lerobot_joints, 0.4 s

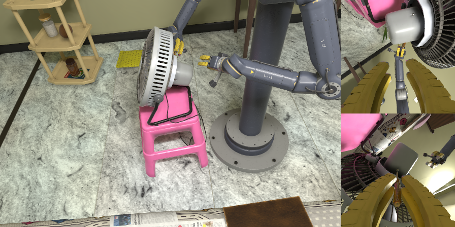R joints 33 33 -87 45 -30 91 51, 457 -172 664, 1 100 -2, -74 2 68, 9. L joints -26 22 -14 128 72 -58 -74, 311 79 785, 44 -77 -47, 82 13 55, 35. Camera 423 1111 1589, 6 -67 -74, -100 2 -10
{"right_j1.pos": 33.4, "right_j2.pos": 32.6, "right_j3.pos": -86.6, "right_j4.pos": 44.9, "right_j5.pos": -30.5, "right_j6.pos": 91.5, "right_j7.pos": 51.4, "right_grip.pos": 9, "left_j1.pos": -25.7, "left_j2.pos": 21.6, "left_j3.pos": -13.6, "left_j4.pos": 127.9, "left_j5.pos": 72.4, "left_j6.pos": -58.0, "left_j7.pos": -74.4, "left_grip.pos": 31}

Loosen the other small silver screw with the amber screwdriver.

{"right_j1.pos": 33.5, "right_j2.pos": 33.0, "right_j3.pos": -86.8, "right_j4.pos": 45.8, "right_j5.pos": -30.1, "right_j6.pos": 90.6, "right_j7.pos": 53.5, "right_grip.pos": 0, "left_j1.pos": -25.7, "left_j2.pos": 21.6, "left_j3.pos": -13.6, "left_j4.pos": 127.9, "left_j5.pos": 72.4, "left_j6.pos": -58.0, "left_j7.pos": -74.4, "left_grip.pos": 31}
